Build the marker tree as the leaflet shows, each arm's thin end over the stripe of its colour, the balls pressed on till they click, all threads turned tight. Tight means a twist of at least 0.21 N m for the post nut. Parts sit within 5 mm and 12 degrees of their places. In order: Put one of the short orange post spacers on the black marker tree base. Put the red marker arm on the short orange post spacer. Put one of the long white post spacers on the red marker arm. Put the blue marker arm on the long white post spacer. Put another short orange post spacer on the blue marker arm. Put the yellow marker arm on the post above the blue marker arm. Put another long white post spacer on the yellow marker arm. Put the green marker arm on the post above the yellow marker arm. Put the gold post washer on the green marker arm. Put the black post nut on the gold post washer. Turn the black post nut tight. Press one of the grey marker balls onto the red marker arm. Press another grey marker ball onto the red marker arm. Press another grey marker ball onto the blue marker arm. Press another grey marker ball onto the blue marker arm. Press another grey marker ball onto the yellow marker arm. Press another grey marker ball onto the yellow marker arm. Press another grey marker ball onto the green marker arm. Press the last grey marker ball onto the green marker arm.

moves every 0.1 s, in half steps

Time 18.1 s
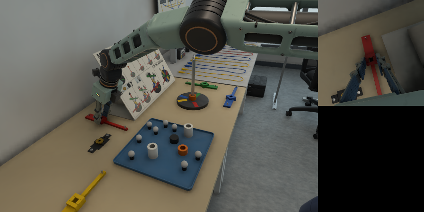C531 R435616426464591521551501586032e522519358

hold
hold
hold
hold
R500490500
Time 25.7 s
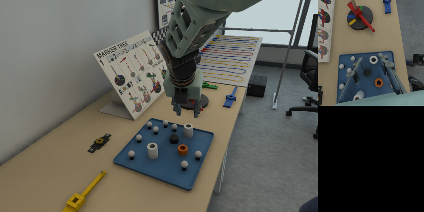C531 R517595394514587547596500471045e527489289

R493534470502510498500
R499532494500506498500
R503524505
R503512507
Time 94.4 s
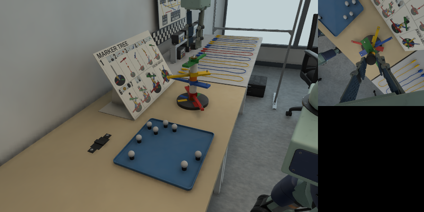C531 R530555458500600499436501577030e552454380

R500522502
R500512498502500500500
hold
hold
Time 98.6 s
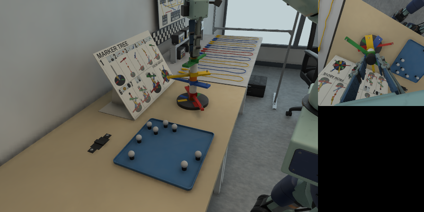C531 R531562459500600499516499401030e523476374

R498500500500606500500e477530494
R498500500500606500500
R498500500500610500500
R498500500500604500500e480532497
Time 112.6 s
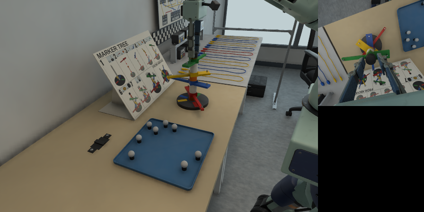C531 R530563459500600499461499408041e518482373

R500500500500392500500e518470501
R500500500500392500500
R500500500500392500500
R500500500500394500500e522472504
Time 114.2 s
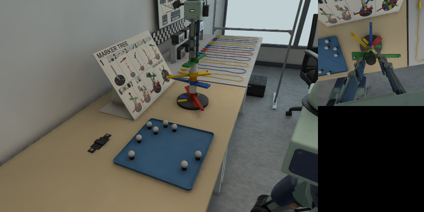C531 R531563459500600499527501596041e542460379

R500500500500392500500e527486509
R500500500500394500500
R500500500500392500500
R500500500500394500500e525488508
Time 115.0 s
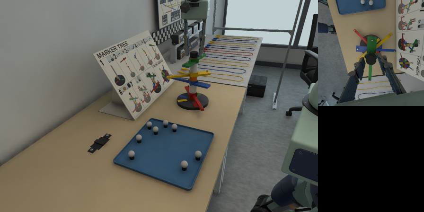C531 R531563459500600499403500524041e554455384

R500500500500432500500
R500498500500462500500
R500500500
hold
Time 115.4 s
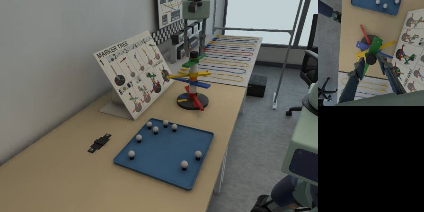C531 R530563459500600499400500499041e556454385

hold
R500500500500516500478
R500500500500538500500
R500500500500568500500
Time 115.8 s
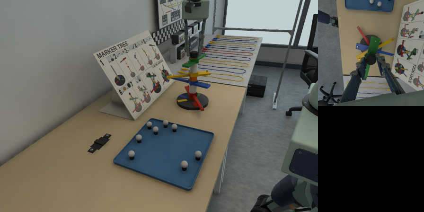C531 R530563459499600499402500519031e555454384

R500500500500594500500
R500500500500606500500e470510487
R500500500500608500500
R498500500500608500500
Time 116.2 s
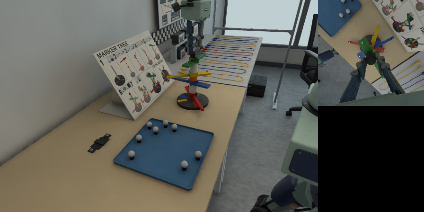C531 R531563459499600500446500584030e550456382

R498500500500606500500
R498500500500606500500e468514488
R498500500500608500500
R498500500500606500500
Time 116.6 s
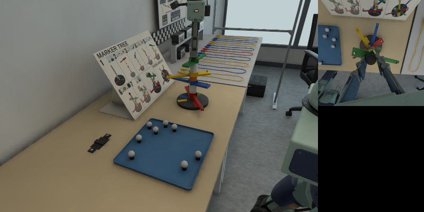C531 R531563459499600500523500597030e544458379

R498500500498608500500e467520490
R498500500498610500500
R498500500500606500500
R498500502500606500500e469522493
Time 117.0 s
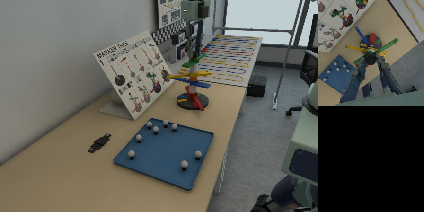C531 R531563459500600500587500549030e537462377

R500500502500606500500
R500500502500606500500e469526493
R500500502500608500500
R500500500500608500500
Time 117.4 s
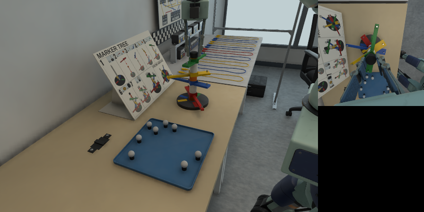C531 R530563459500600499595500470030e530468375

R500500500500608500500e471528493
R500498500500606500500
R500498500500608500500e473532493
R500498500500606500500
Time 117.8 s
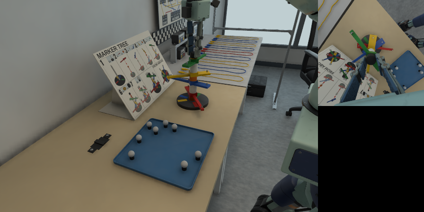C531 R530563459500600499543500410030e524474374

R500498500500608500500
R500498500500606500500e476530496
R500498500500608500500
R500498500500608500500
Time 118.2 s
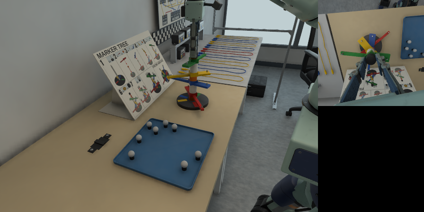C531 R530564459499600500464499407030e519481373

R500498500500602500500e482532497
R498498500500590500500
R498498498500566500510
R498498498500522500500
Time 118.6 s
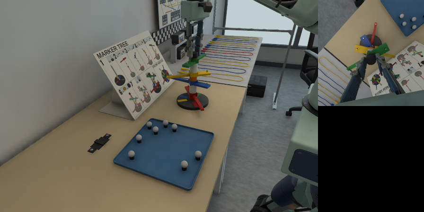C531 R531564459499600500420499440031e516486373

R500498498500476500500
R502502500500436498500e508486501
R502502500500406498500
R500500500500394500500e516474503
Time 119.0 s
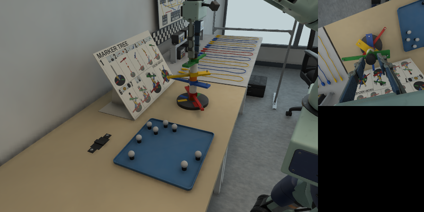C531 R530563459500600500461500408041e518483373

R500500500500392500500
R500500500500394500500
R500500500500392500500e522470504
R502500500500392500500
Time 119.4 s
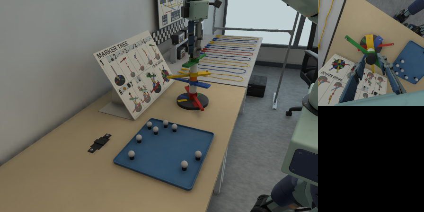C531 R530563459499600500530500405041e523476373

R500500500500392500500
R500498500500392500500e524474504
R500498500500392500500
R500500500500392500500
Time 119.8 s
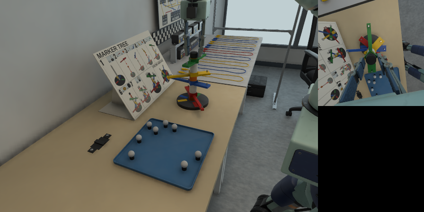C531 R530563459499600499590500457041e528470375

R500500500500392500500e527474507
R502500500500394500500
R500500500500392500500
R500500500500394500500e527478507
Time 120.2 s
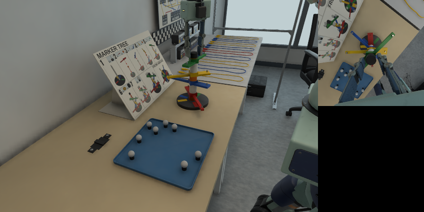C531 R530563459499600499589501545041e535464377

R500500500502392500500
R500500500500392500500
R502498500500392500500e529484509
R500500502500394500500
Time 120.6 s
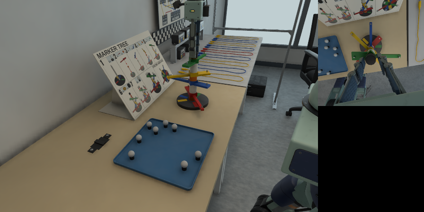C531 R531563459500600499528501596041e541460379

R498502500500394500500
R500500500500392500500
R502500500500394500500e525486508
R500498500500392500500
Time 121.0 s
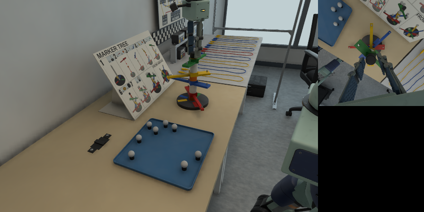C531 R531563459500600499458500591041e548457381

R500500500500392500500
R500500500500392500500
R500500500500394500500e523492508
R500500500500410502500
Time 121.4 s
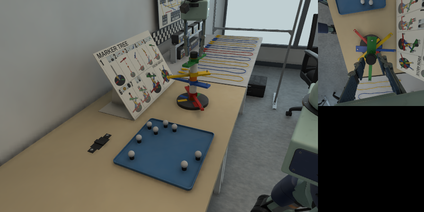C531 R530563459500600500405500532041e553455384

R500500500500432502500
R500500500500464500500
R500500500500488500500
hold
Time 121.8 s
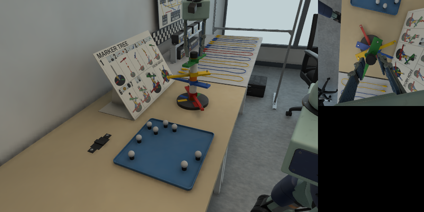C531 R530563459500600499400500500041e556454385

R500500500
R500500500500504500479
R500500500500516500500
R500500500500532500500
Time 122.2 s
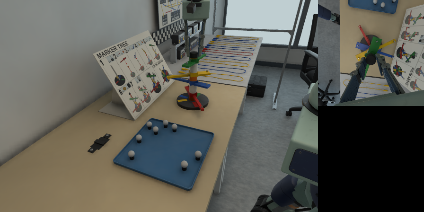C531 R530563459499600499400499509031e556454385

R500500498500560500500e481506491
R500500498500586500500
R500500498500598500500
R500500500500598500500
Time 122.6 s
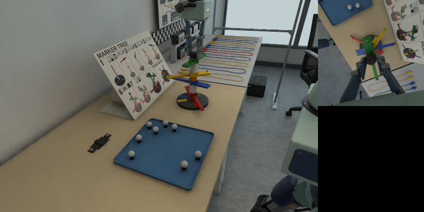C531 R531563459499600500425500566031e552455383

R500500500500600500500e470510489
R500500500500600500500
R498500500500600500500
R498500500500598500500
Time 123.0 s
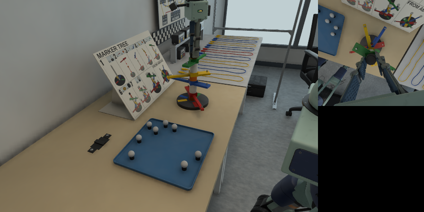C531 R531563459499600500491500600031e546457380

R498500500500598500500
R498500500500600500500e467518490
R498500500498600500500
R498500500498598500500
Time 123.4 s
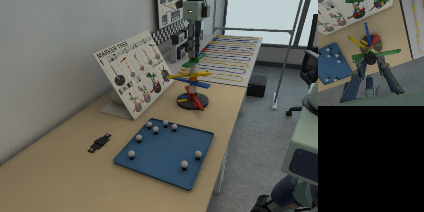C531 R531564459500600500561500579031e540461378

R500500500500598500500e471520491
R500500500500596500500
R500500500500582500500
R500500500500568500500
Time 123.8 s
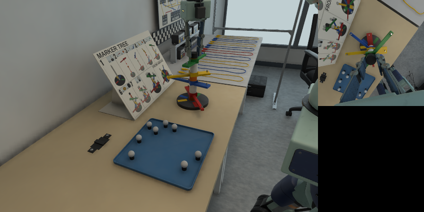C531 R531564459500600500597500524031e534465376

R500500500500558500500e483516495
R500500500500556500500
R500500500500554500500
R500498500500554500500
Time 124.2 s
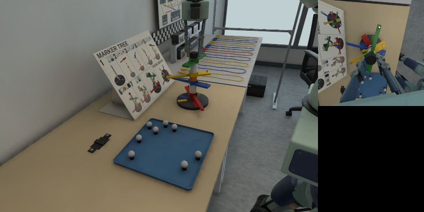C531 R530564459500600500598500482031e531468375

R500498500500554502500e482514497
R500498500500554502500
R500498500500554500500
R500498500500556500500
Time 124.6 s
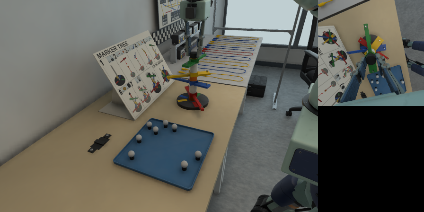C531 R530564459500600499583500444031e527471375

R500498500500556500500
R500498500502554500500
R500498500500556500500e485518495
R500498500500552500500
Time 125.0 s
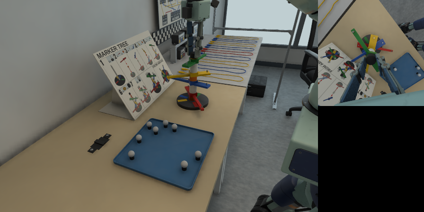C531 R530564459499600499553500415031e524474374

R500498500500540500500
R500498500500526500500
R500498500500522500500
R500498500500520500500
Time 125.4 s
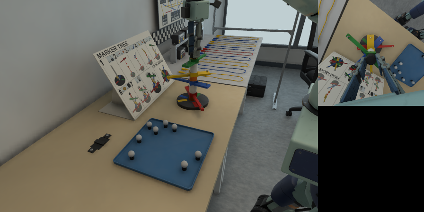C531 R530564459499600499537500407031e523476374

R500498500500518500500
R500498500500518500500
R500498500500520500500
R500498500500520500500
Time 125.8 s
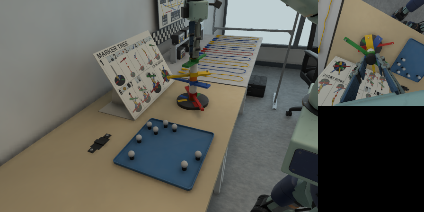C531 R530564459499600499522500403031e522476374

R500498500500520500500
R500498500500520500500e492512497
R500498500500520500500
R500498500500520500500
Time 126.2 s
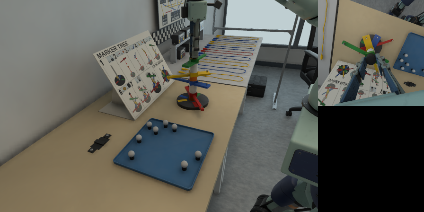C531 R530564459499600499509499400031e521478373

R500498500500520500500
R500498500500520500500
R500498500500520500500
R500498500500518500500
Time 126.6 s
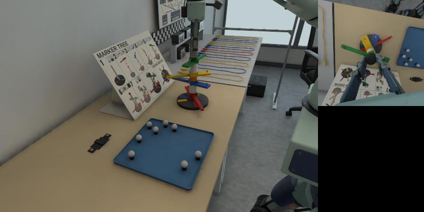C531 R530564459499600499496499400030e521479373

R500498500500520500500
R500498500500520500500
R500498498500520500500
R500498498500520500500
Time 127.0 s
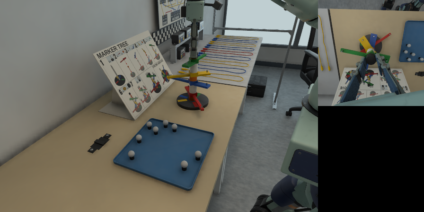C531 R530564459499600499481499402030e520480373

R500498498500520500500
R500498498500520500500
R500498498500520500500
R500500500500496500500
